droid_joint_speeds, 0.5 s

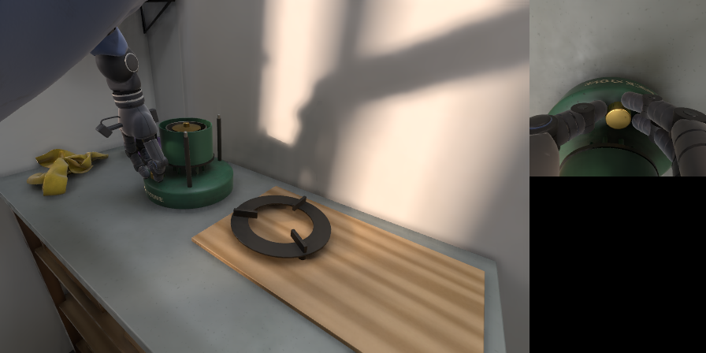R joints 124 -5 -109 104 -64 20 115, 624 242 922, 15 -2 -99, 12 99 0, 24, tips 0 -25 175, 15 14 174, -15 30 178. Torso joints 530. Camera 266 -331 1239, 75 48 -45, 56 -82 6

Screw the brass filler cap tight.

[0.04, 0.09, -0.07, 0.09, 0.22, -0.03, -0.91, 0.84, 0.000, 0.006, 0.000, 0.000, 0.003, 0.005, 0.000, -0.013, -0.001, 0.002]
